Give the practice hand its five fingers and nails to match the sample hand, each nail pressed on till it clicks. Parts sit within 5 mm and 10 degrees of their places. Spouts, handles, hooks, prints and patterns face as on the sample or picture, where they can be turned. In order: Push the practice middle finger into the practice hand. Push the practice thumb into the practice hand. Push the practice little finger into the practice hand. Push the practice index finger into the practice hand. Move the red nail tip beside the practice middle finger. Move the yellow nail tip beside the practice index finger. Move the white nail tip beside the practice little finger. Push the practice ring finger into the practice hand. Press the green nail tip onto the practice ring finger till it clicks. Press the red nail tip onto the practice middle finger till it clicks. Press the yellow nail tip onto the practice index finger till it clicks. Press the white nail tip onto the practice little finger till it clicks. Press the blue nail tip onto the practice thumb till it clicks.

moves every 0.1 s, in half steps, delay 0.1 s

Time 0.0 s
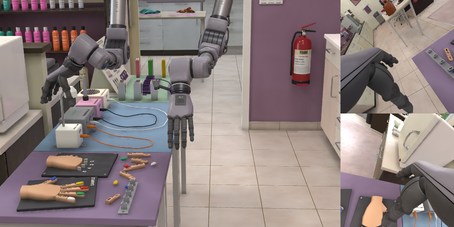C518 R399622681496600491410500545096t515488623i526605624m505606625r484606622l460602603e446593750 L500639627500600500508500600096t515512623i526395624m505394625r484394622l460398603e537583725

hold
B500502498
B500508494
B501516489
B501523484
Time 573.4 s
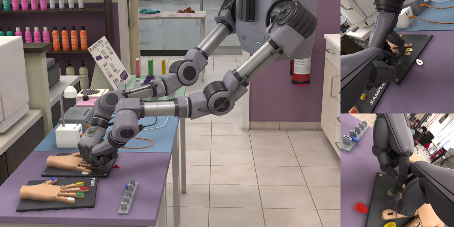C518 R430679671499600494457494410002t515533608i522556610m505545563r488543556l472540551e511609723 L443676659502599511583505444000t527417588i527389621m505459564r489463559l473463555e537616659

hold
L504508501
R507510502 L504510501496500495500
L506510500
R508508499 L506510500496502495500
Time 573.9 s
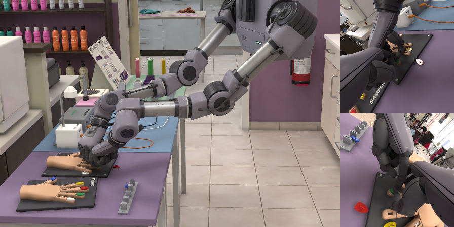C518 R430679671499600494457494410002t515533608i522556610m505545563r488543556l472540551e511609723 L443677659503599511583504444000t527417588i527389621m505459564r489463559l473463555e537616659

R508510499
L507512502496500493500
hold
R508506499t503512494
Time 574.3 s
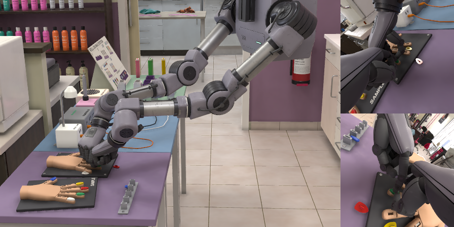C518 R430680671499600494456494410002t515533609i522556610m505545563r488543556l472540551e511609723 L444677659504599510583502444000t527417588i527388620m505459564r489463559l473463555e537615659

Ri499489493
hold
R508506499499500498500t503511495i499490494
R506504500 L504506501500500500500
R504502501 L504504501503498503500
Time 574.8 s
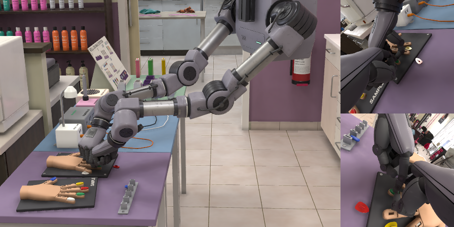C518 R430680671499600494456494410002t515533609i522556610m505545563r488543556l472540551e511609723 L444677659503599511583503444000t527417588i527389621m505459564r489463559l473463555e537616659

R502502499500500500500 L503500501504498507500
R500500500 L501494502504500507500
L504488499
L507484496501500502500
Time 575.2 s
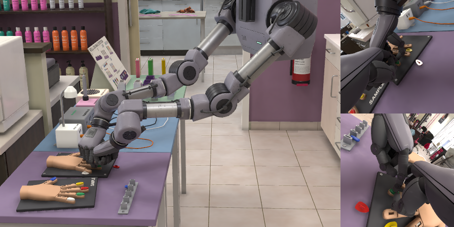C518 R430680671499600494456494410002t515533609i522556610m505545563r488543556l472540551e510609723 L444676659499599514583508444000t527417588i526390621m505459564r489463559l473463555e539618659

L507488496
R500500500
L500500500
hold
hold
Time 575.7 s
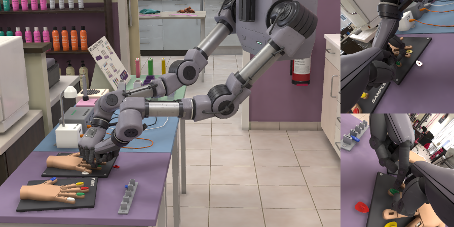C518 R430680671499600494456494410002t516533609i522556610m505545563r488543556l472540551e510609723 L445674659498599514583509444000t527417588i526390621m505459564r489463559l473463555e540619659

hold
Rt501505498i499495498
Rt499500500i500499500
Rt500499500i500501500
Rt500499500
Rt500498500i500502500
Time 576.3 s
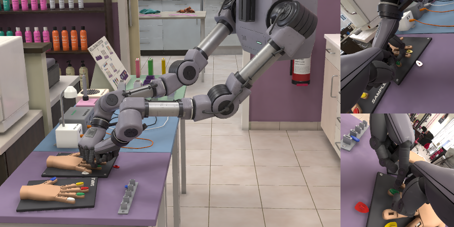C518 R430680671499600494456494410003t515533609i522556611m505545563r488543556l472540551e510609723 L445674659498599514583509444000t527417588i526390621m505459564r489463559l473463555e540619659

Rt500496500i500506500m500499505r500499504l500499503
Rt500495500i501507499m500500506r500498506l500499504
Rt500497500m500500506r500498507l500499505
Rt500499500m500500506r500499505l500499505
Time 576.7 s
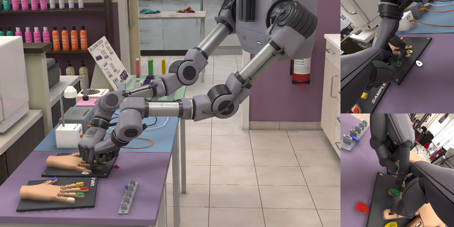C518 R430680671499600494456494410010t515528609i522563610m505544569r489541562l473539555e510609723 L445674659498599514583509444000t527417588i526390621m505459564r489463559l473463555e540619659

Rt500501500m500499505r500500504l500499504
Rl500499503
hold
Rm500500501
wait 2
R500492500 L508486491
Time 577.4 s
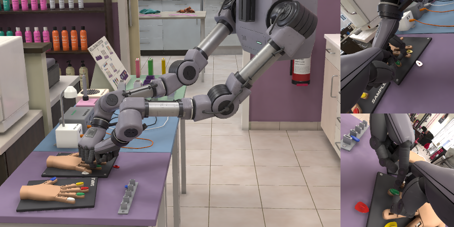C518 R430680671499600494456494410009t515529609i522564610m505543574r489541566l473538559e510609723 L445674659498599514583509444000t527417588i526390621m505459564r489463559l473463555e540619659

R498482501 L517472482
R496476501502500499500 L525464467500498500500
R491474505506500500500 L528462451500494500500
R485474507506500500500 L528468428500492500500
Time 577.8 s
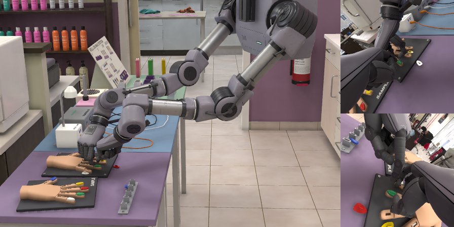C518 R429676671499600495456495410009t515529609i522564610m505543574r489541566l473538559e511609723 L449668653498599513583509446000t527417588i526390621m505459564r489463559l473463555e545623657

R485476507506500498500 L525476414497490499500
R489484504 L524478411497488499500
R496494501502500499500 L521480420500488500500
L517486436500490500500
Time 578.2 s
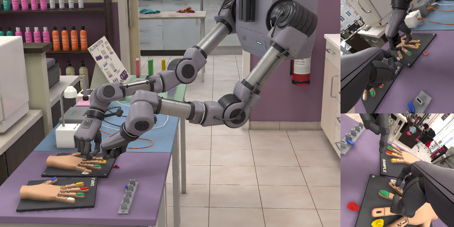C518 R426671672500600498456498410009t515529609i522564610m505543574r489541566l473538559e509606722 L454662635497599512588508453000t527417588i526390621m505459564r489463559l473463555e549625646

R502502499 L514492458500494500500
L506496479500496500500
hold
hold
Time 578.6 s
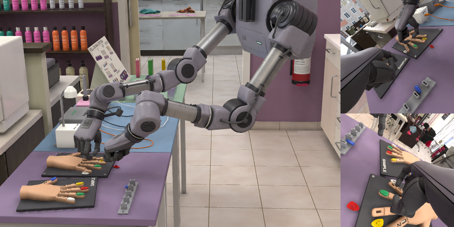C518 R427672672500600498456499410009t515529609i522564610m505543574r489541566l473538559e509607722 L456661627496599512590509457000t527417588i526390621m505459564r489463559l473463555e551626642

hold
R508498518500504500500
R520494542500506500500
R532494567500510500500
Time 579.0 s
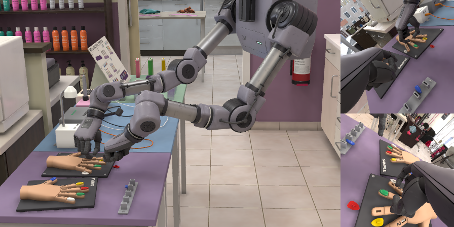C518 R427671675500600498455498411009t515529609i522564610m505543574r489541566l473538559e513612724 L456661627496599512590509457000t527417588i526390621m505459564r489463559l473463555e551626642

R537490585500514500500
R540490592502516499500
R540488594502516499500 L500500500
R542488594499516498500
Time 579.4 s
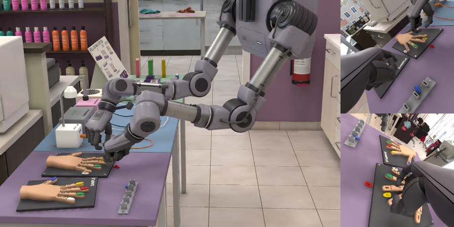C518 R436669693499600499446498416009t515529609i522564610m505543574r489541566l473538559e527626733 L456661627496599512590509456000t527417588i526390621m505459564r489463559l473463555e551626642

R541490590499514498500
R531492570502512499500
R520494548502508499500
R509498522499504498500
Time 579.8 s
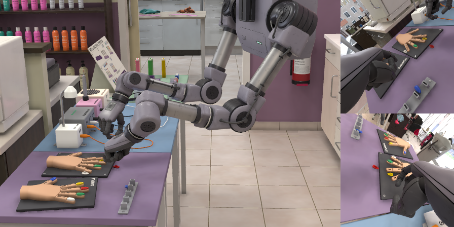C518 R444666710499600499437498422009t515529609i522564610m505543574r489541566l473538559e536633743 L456661628496599512590509456000t527417588i526390621m505459564r489463559l473463555e551626642

R502500508
hold
hold
L495504512500506500500
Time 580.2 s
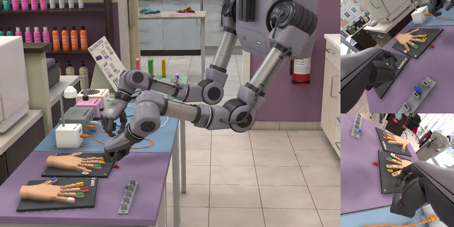C518 R445666712500600499436499423009t515529609i522564610m505543574r489541566l473538559e536634744 L456661627496599512590509457000t527417588i526390621m505459564r489463559l473463555e551626642

L490508526499512503500
L484508535499516503500
L483510539501518502500
L483510539501518502500
